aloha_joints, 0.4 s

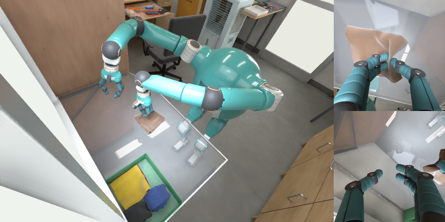R joints 121 82 -82 94 99 -90 -94, 564 -326 970, 13 -5 -99, -66 74 -13, 29, tips 0 -24 146, 12 22 146, -12 22 147. L joints 134 7 -93 57 -67 82 -7, 469 -179 872, -1 5 -100, 13 -99 -5, 1, tips 0 10 146, 12 -9 146, -12 -8 146. Torso joints 381. Base. Camera 814 227 1574, -50 -38 -78, -71 69 12
[2.339, 0.122, -1.630, 1.000, -1.173, 1.435, -0.130, 0.01, 0.000, 0.010, 0.146, 0.012, -0.009, 0.146, -0.012, -0.008, 0.146, 2.116, 1.438, -1.424, 1.636, 1.723, -1.567, -1.632, 0.23, 0.000, -0.024, 0.146, 0.012, 0.022, 0.146, -0.012, 0.022, 0.147, 0.381, 0.000, 0.000, 0.000]

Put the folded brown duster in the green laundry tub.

[2.376, 0.208, -1.629, 1.104, -1.134, 1.399, -0.111, 0.00, 0.000, -0.015, 0.132, 0.012, 0.010, 0.138, -0.012, 0.009, 0.138, 2.108, 1.435, -1.428, 1.636, 1.721, -1.560, -1.632, 0.23, 0.000, -0.023, 0.146, 0.012, 0.023, 0.146, -0.012, 0.022, 0.147, 0.384, 0.000, 0.000, 0.000]
